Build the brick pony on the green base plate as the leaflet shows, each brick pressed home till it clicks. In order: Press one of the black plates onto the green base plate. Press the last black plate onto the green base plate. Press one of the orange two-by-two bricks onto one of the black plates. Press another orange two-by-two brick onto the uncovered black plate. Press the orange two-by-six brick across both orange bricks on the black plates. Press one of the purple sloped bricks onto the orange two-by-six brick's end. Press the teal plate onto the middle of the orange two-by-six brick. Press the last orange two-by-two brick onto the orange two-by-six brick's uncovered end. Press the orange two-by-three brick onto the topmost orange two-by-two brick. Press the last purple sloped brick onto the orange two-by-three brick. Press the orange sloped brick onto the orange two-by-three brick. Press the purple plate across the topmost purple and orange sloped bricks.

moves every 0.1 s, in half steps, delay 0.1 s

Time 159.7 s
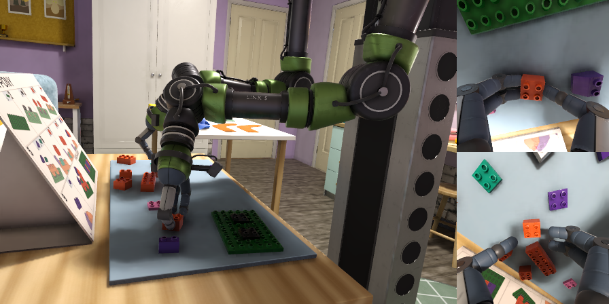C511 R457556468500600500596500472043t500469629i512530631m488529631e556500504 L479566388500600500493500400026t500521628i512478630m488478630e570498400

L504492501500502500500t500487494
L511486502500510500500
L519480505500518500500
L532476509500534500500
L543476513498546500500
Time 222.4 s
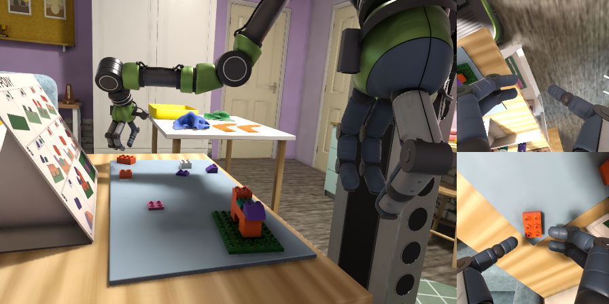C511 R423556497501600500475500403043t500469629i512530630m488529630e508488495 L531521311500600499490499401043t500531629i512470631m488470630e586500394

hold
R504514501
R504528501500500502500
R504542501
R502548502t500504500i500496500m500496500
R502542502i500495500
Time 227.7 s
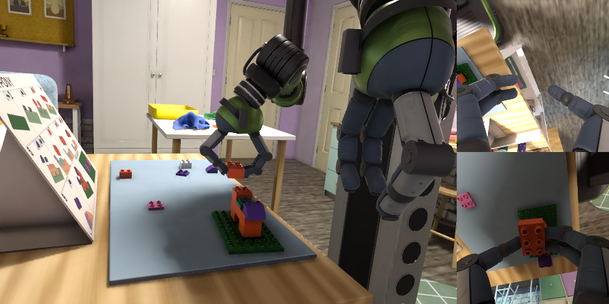C511 R507543401499600500599501516026t500478628i512521630m488521630e549499489 L531521311500600499490499401043t500531629i512470631m488470630e586500394

hold
hold
hold
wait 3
R505504503
R507506505
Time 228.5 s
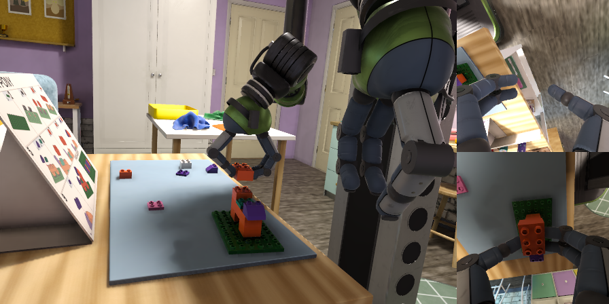C511 R510543398500600500597500522026t500478628i512521630m488521630e549498487 L531521311500600499490499401043t500531629i512470631m488470630e586500394

hold
R505504503
hold
R502502502
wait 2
R503516504502500500500
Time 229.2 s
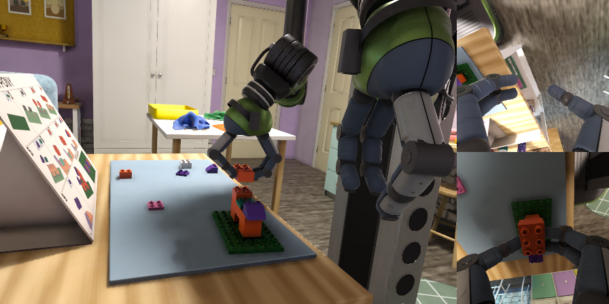C511 R511544398500600500597500522026t500478628i512521630m488521630e549499488 L531521311500600499490499401043t500531629i512470631m488470630e586500394

R503528504502500498500
R503532504
R503528504
R503522504t500512496i500488494m500488494
R503522504
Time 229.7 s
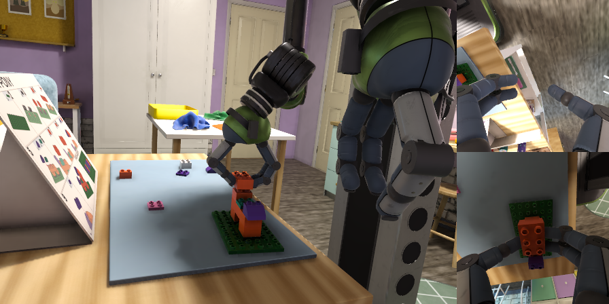C511 R511548398501600501597499522026t500478628i512521630m488521630e549499488 L531521311500600499490499401043t500531629i512470631m488470630e586500394

R503522504
R503524504
R503524504
hold
hold
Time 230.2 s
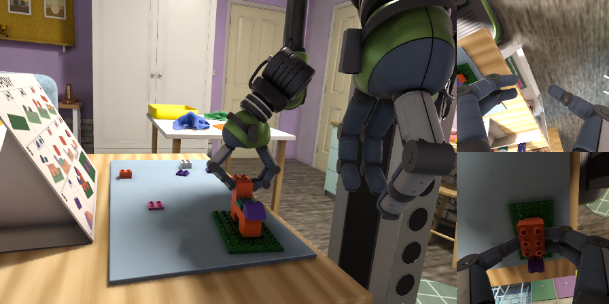C511 R511550398501600500597499522025t500478629i512521629m488521629e549498488 L532521311500600499490499401043t500531629i512470631m488470630e586500394

Rt500514492i500490497m500490497
hold
hold
R503510504t500507497i500494499m500494499
R503504504t500500501i500499500m500499500
R503502504502500500500t500498501i500501500m500501500
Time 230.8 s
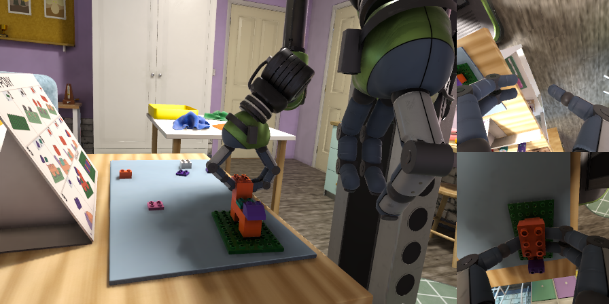C511 R511550398501600500597499522026t500478628i512521629m488521629e549499488 L531521311500600499490499401043t500531629i512470631m488470630e586500394

Rt500497501i500502500m500502500
Rt500496500i500503500m500503500
Rt500497500
hold
Rt500499500m500501500
Ri500501501m500501501
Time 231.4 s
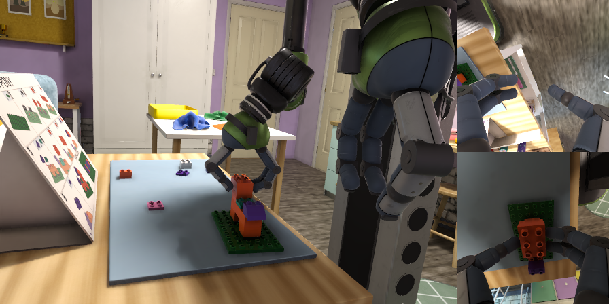C511 R511550398502600501597498522035t500473629i512525629m488525629e549499488 L531521311500600499490499401043t500531629i512470631m488470630e586500394

Rt500499501i500502501m500502501
Rt500496501i500504501m500504501
R502496502
R504490501
R504474501
R503460504
R502446512500504500500
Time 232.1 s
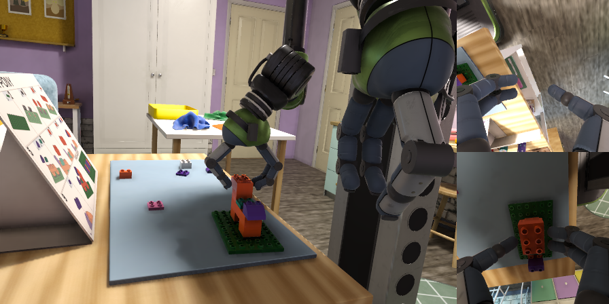C511 R511548398501600501597498522042t500469630i512529630m488529630e549499488 L531521311500600499490499401043t500531629i512470631m488470630e586500394

R498440525500510500500
R494444548500522500500
R489456571500534500500
R484476598500548500500
R479496619500558500500
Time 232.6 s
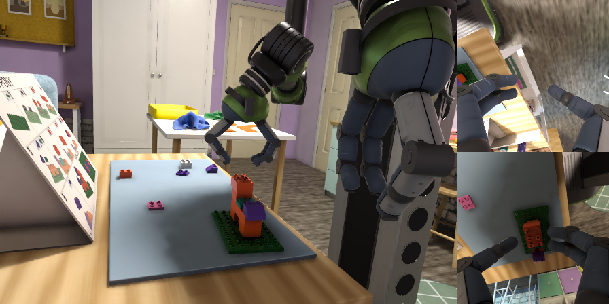C511 R509538405502600500599498511042t500469630i512529630m488529630e549499490 L531521311500600499490499401043t500531629i512470631m488470630e586500394

R478512633500564500500
R477524640500566502500
R477530640502568502500
R477534640502568502500
R477536640502568502500
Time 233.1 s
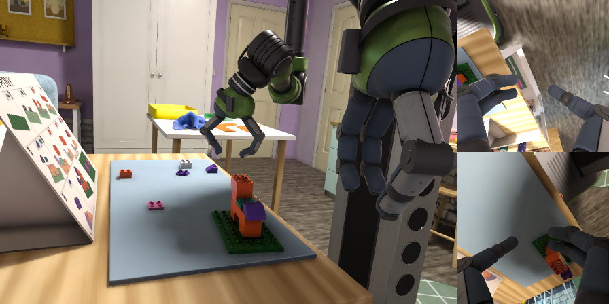C511 R504540430502600499595498469042t500469630i512529630m488529630e553500505 L531521311500600499490499401043t500531629i512470631m488470630e586500394

R477538640502568502500
R479538639500568502500
R479538639502568502500
R478538637502568502500
R476538638502568502500
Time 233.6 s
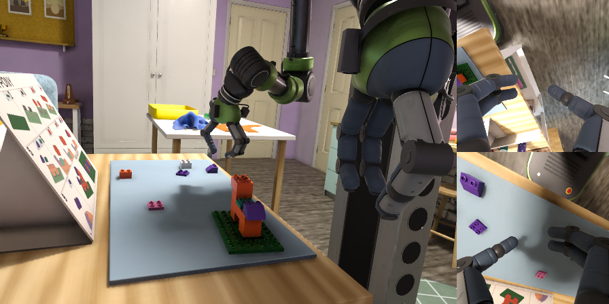C511 R499547456501600499572499431042t500469630i512529630m488529630e561498518 L531521311500600499490499401043t500531629i512470631m488470630e586500394

R478538635502568502500
R479538631502566502500
R481536617502558502500
R484534598502548502500
R489526571500534502500
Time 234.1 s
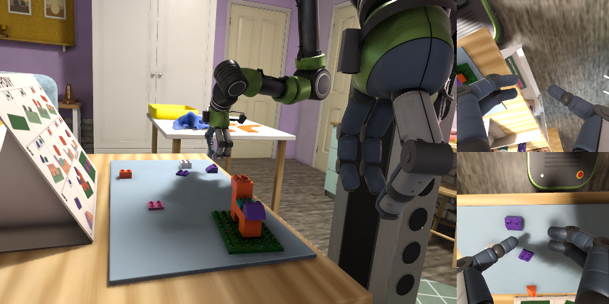C511 R495553480500600499537499407042t500469630i512529630m488529630e573496520 L531521311500600499490499401043t500531629i512470631m488470630e586500394

R494520548500522502500
hold
R500508512502506500500
hold
hold
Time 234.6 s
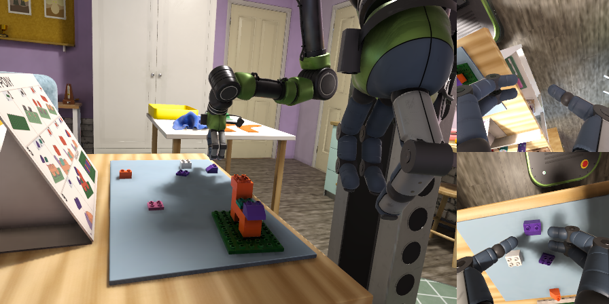C511 R493556488500600500525500403042t500469630i512529630m488529630e577495517 L531521311500600499490499401043t500531629i512470631m488470630e586500394

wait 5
R502504500
hold
hold
hold
R504516499
R502528500500498502500
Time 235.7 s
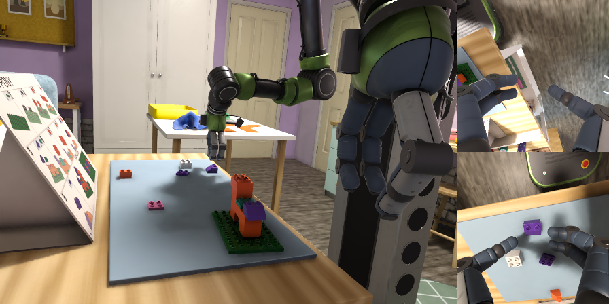C511 R493556488500600500525500403042t500469630i512529630m488529630e576496517 L531521311500600499490499401043t500531629i512470631m488470630e586500394

R502544502
R502550502t500504500i500496501m500496501
R502548502t500505500
R502540502t500505500i500495500m500495500
R502530500t500505500i500495500m500495500
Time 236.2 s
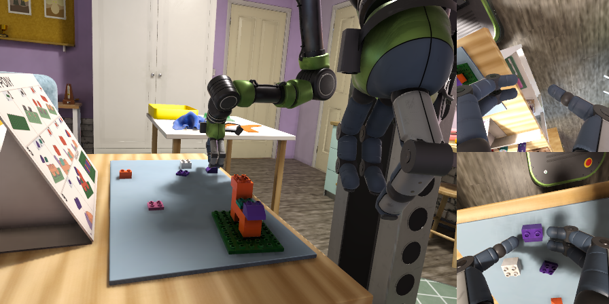C511 R493563488500600500526500403038t500472630i512527631m488527631e576496516 L531521311500600499490499401043t500531629i512470631m488470630e586500394

Rt500505500i500495500m500495500
Rt500505500i500495500m500495500
R502506502t500501500i500499500m500499500
Rt500506497i500496498m500496498
Rt500511493i500492496m500492496
Rt500515491i500489495m500489495
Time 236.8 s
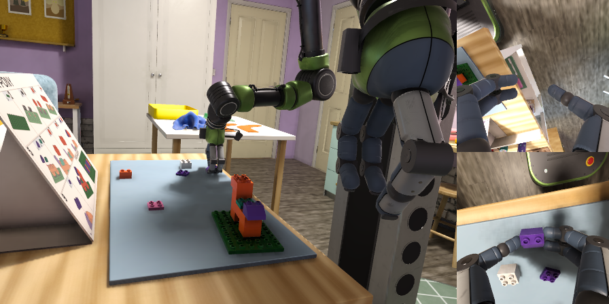C511 R493566488499600500526500403028t500477630i512522631m488522631e575496516 L531521311500600499490499401043t500531629i512470631m488470630e586500394

hold
R504502499t500513493m500489495
R504498497500498500500t500513494i500489495
R505494493500496500500
R507484479500488500500
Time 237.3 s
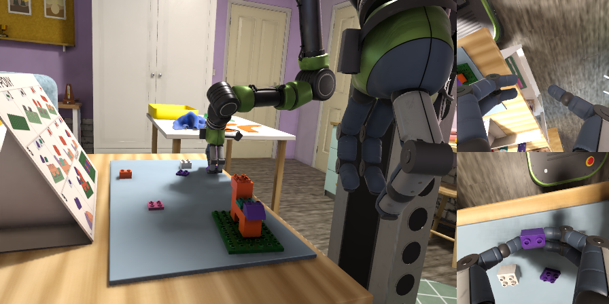C511 R493566488499600500526500403026t500479628i512522630m488522630e575496516 L531521311500600499490499401043t500531629i512470631m488470630e586500394

R512476462500480500500
R517468434500468500500
R522462411500458500500
R524460391498448500500
R528458378498442498500
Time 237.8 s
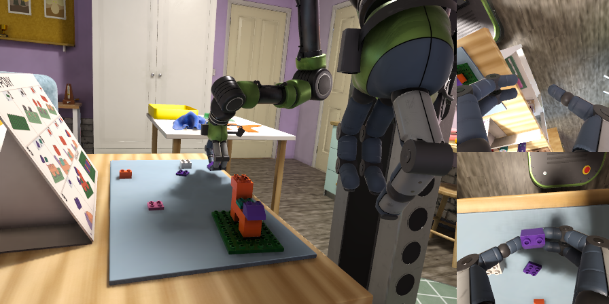C511 R494562480499600501539501408026t500479628i512522630m488522630e573496519 L531521311500600499490499401043t500531629i512470631m488470630e586500394

R531460371500440498500
R531460367500438498500
R531460367500438500500
R531460367498438500500
R533460367498438500500
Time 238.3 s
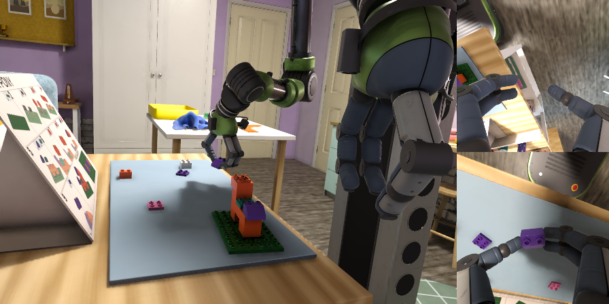C511 R499553456499600501571501430026t500479628i512522630m488522630e562498518 L531521311500600499490499401043t500531629i512470631m488470630e586500394

R533460367498438498500
R533458367500438498500
R531458369500438498500
R531462367500436500500
R531466367498436500500t500512495i500488495m500488495
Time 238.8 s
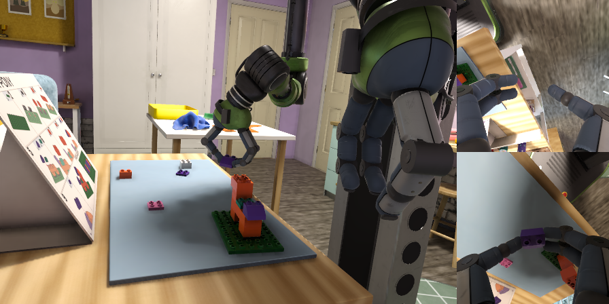C511 R504546430500600500593500464026t500479628i512522630m488522630e554500507 L531521311500600499490499401043t500531629i512470631m488470630e586500394

R532474365498436500500
R533480367498436500500
R529486380500442500500
R525490396500450500500
R518494424500464500500
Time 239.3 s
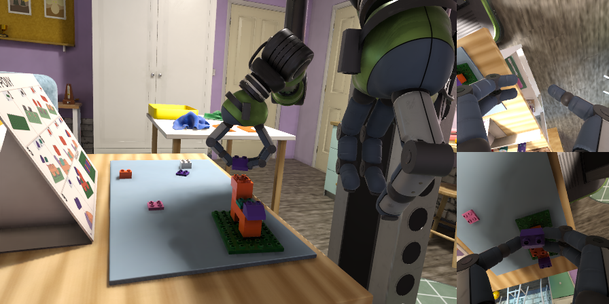C511 R509540405499600500600501505026t500478628i512521630m488521630e550499491 L531521311500600499490499401043t500531629i512470631m488470630e586500394

R514498449498476500500
R508500474498486500500
hold
hold
hold
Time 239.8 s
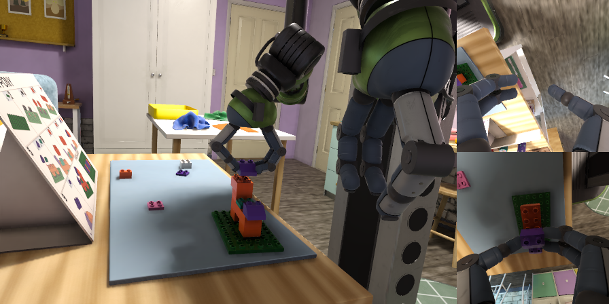C511 R512539394499600500598501522026t500478628i512521630m488521630e549498484 L531521311500600499490499401043t500531629i512470631m488470630e586500394

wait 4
R503500504
hold
hold
hold
R504512501500500498500
R504524501499500496500
R504528501
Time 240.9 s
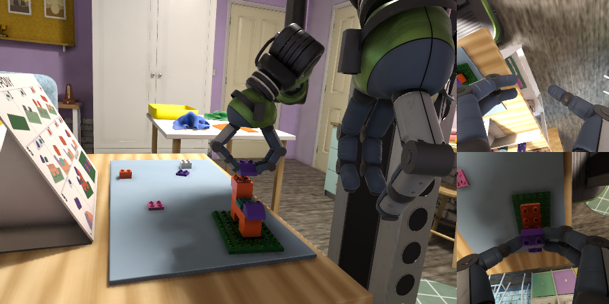C511 R512540394500600500597500523026t500478628i512521630m488521630e549498484 L531521311500600499490499401043t500531629i512470631m488470630e586500394

R502524502
R502518502500500498500
R502516502
R503516504493500497500
R503516504487500496500
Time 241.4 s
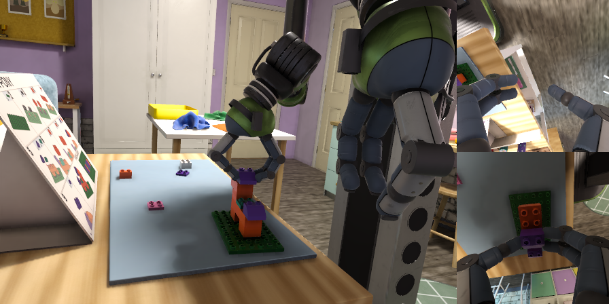C511 R512544394502600500597499522026t500478628i512521630m488521630e549498484 L531521311500600499490499401043t500531629i512470631m488470630e586500394

R503518506481500495500
R503518504479500495500
hold
hold
R503516504
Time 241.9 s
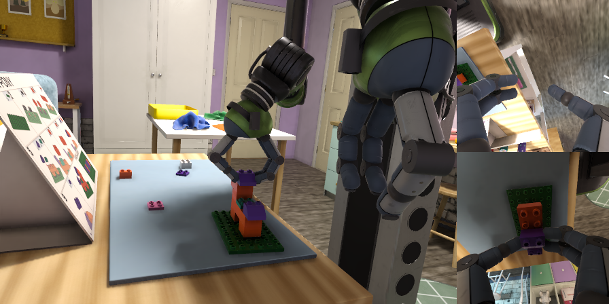C511 R512545394504599489597499523025t500479628i512521629m488521630e549499489 L532521311500600499490499401043t500531629i512470631m488470630e586500394

hold
hold
R505510503506500501500t500509497i500491497m500491496
R505504503512500502500t500503499i500497499m500497499
R505504503512500502500t500499500i500501500m500501500
Rt500498500i500502500m500502500
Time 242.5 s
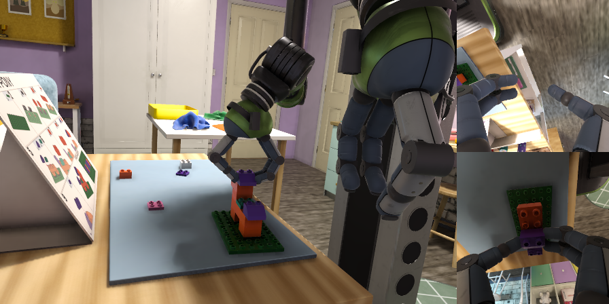C511 R512545394503600491597499522027t500478628i512522629m488522630e549499489 L531521311500600499490499401043t500531629i512470631m488470630e586500394

Rt500497500i500503500m500503500
Rt500497500i500503500m500503500
R503500504
Ri500501500
R502500502t500499500m500501500
Rt500498501i500501501m500501500
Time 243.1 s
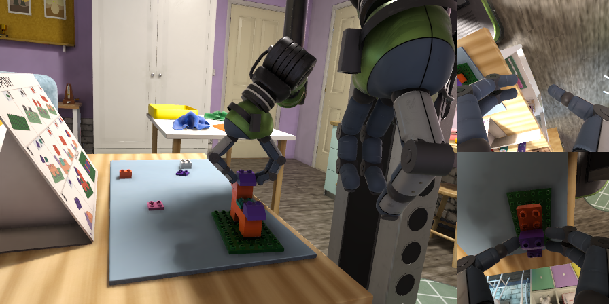C511 R512545394503600494597498522035t500474628i512525629m488526630e549498487 L531521311500600499490499401043t500531629i512470631m488470630e586500394

Rt500496501i500504501m500504500
R502496502t500496501
R502490502
R503476504
R501462504
R494450511
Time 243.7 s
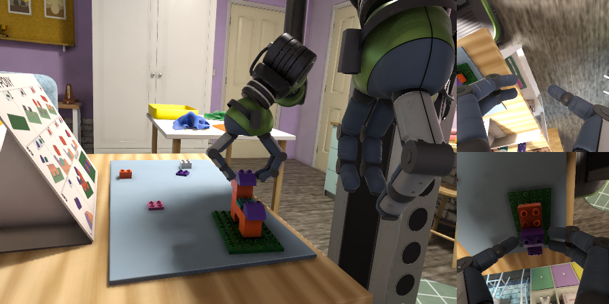C511 R512543394503600494597498522042t500470629i512529630m488530630e549498487 L531521311500600499490499401043t500531629i512470631m488470630e586500394

R483446519
R464452536502502502500
R446466552
R426484569
R412502582502502502500
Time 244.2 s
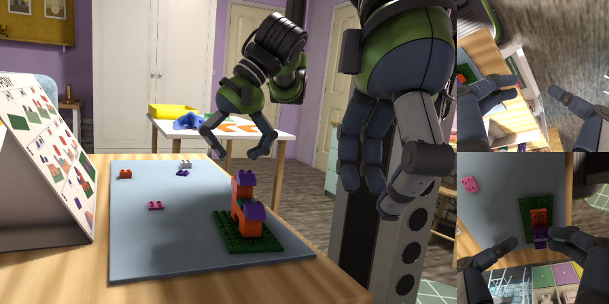C511 R506534399503600494598498522043t500470629i512529630m488530630e548499488 L531521311500600499490499401043t500531629i512470631m488470630e586500394

R403518587502502502500
R402528591
R402534591502504502500
R402536591
R401538589503504504500
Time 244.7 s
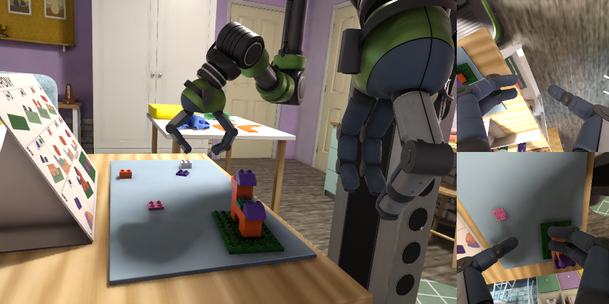C511 R487537415503600496598498520043t500470629i512529630m488530630e549499496 L531521311500600499490499401043t500531629i512470631m488470630e586500394

R399538590
R399538590503502504500
R401538589502502502500
R402538591502502502500
R402538591503504504500
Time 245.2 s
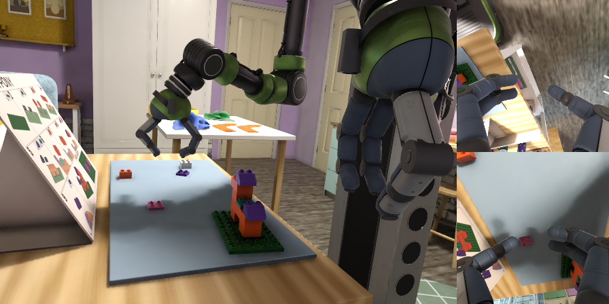C511 R468544432502600497598499519043t500470629i512529630m488530630e549500499 L531521311500600499490499401043t500531629i512470631m488470630e586500394

R400538592
R401538589503502504500
R401538589502502502500
R405536587504502501500
R414532577
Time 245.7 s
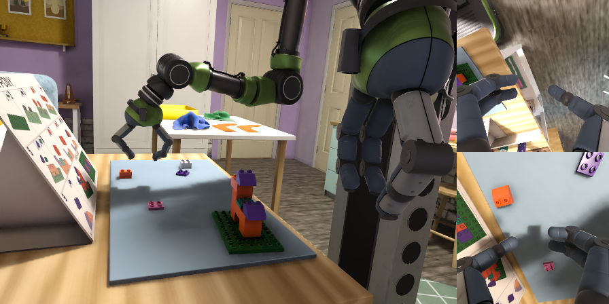C511 R448551449501600498599499517043t500470629i512529630m488530630e545499498 L531521311500600499490499401043t500531629i512470631m488470630e586500394

R428528567503502504500
R447522549
R465516536
hold
hold
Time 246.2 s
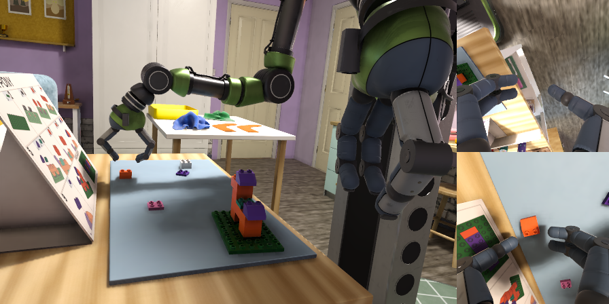C511 R436556460500600500599500516043t500470629i512529630m488530630e539499497 L531521311500600499490499401043t500531629i512470631m488470630e586500394

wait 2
R502502502
hold
R502504502
R502514502500502500500
R502528502
R502542502
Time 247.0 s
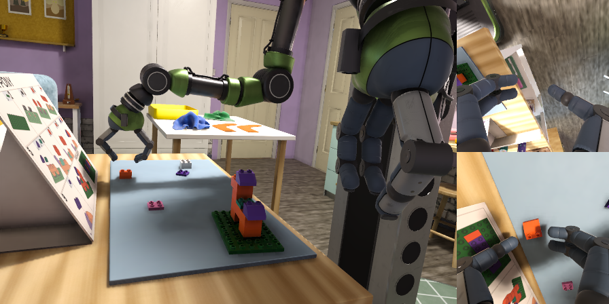C511 R435556460500600500599500516043t500470629i512529630m488530630e538499497 L531521311500600499490499401043t500531629i512470631m488470630e586500394

R502550502500502500500t500504500i500496500m500496500
R502548502t500505500m500495500
R502540502i500496500
R502528500t500505500i500496500m500495500
R502518500t500505500i500496500m500495500
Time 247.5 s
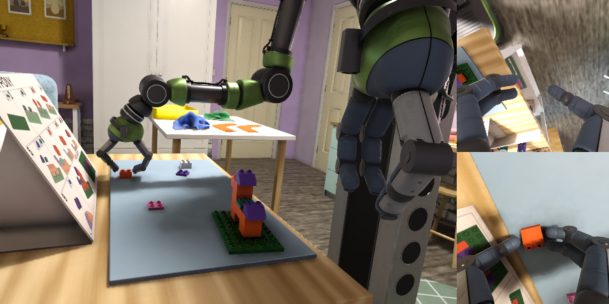C511 R435564460500600500599500515035t500474629i512526630m488526630e537498496 L531521311500600499490499401043t500531629i512470631m488470630e586500394

R502510500t500505500i500496500m500495500
Rt500499500i500496500m500501500
Ri500496501m500501500
Ri500499501
Rt500506497i500499499m500495498
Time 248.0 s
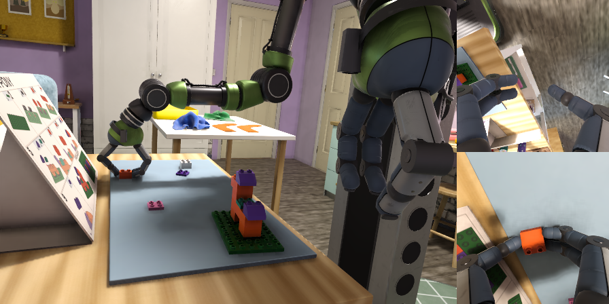C511 R435566460500600500599500515030t500475630i512521630m488525631e537498496 L531521311500600499490499401043t500531629i512470631m488470630e586500394

Rt500512495i500495497m500492497
Rt500515493i500492496m500489496
R504496501t500512494i500491496
R508492499t500511495
R520484488
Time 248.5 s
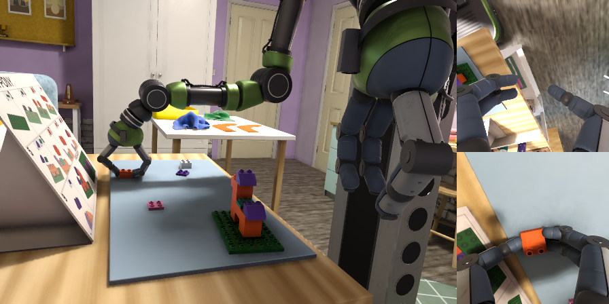C511 R435566460500600500599500515026t500479628i512521630m488524630e537498496 L531521311500600499490499401043t500531629i512470631m488470630e586500394

R535476476
R556468460
R574462447
R590458434500502500500
R601460426
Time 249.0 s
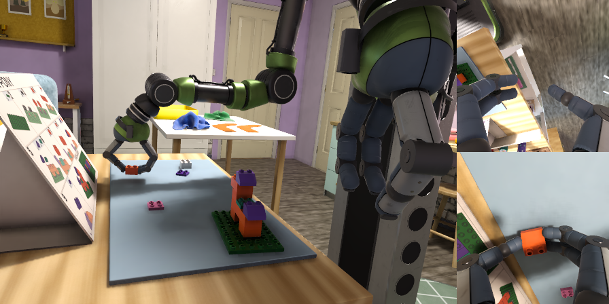C511 R442562455500600500599500515026t500479628i512521630m488524630e542499497 L531521311500600499490499401043t500531629i512470631m488470630e586500394

R607460421
R608460419
R610460419
R610460419500502498500
R610462419
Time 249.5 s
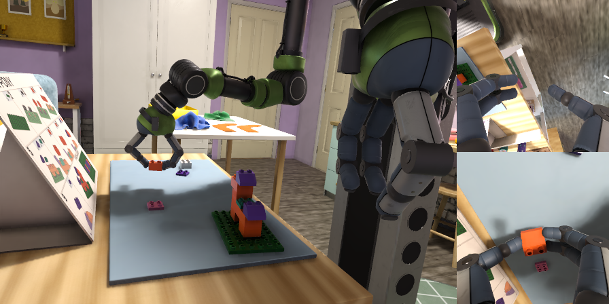C511 R461553440499600500599501514026t500479628i512521630m488524630e549500500 L531521311500600499490499401043t500531629i512470631m488470630e586500394

R610462419
R608460419
R608460419500502500500t500510496i500490495
R610460419
R610460419
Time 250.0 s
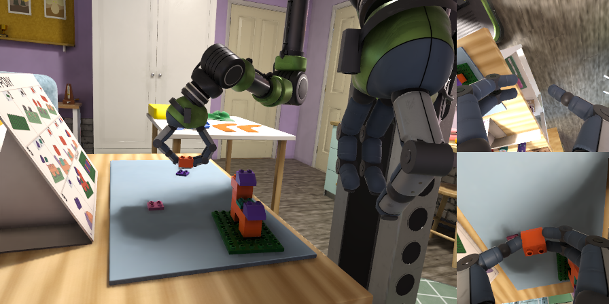C511 R481546425500600500599500513026t500479628i512521630m488524630e551500500 L531521311500600499490499401043t500531629i512470631m488470630e586500394

R610462421
R607464423500502498500
R598470429
R585476439
R565484455
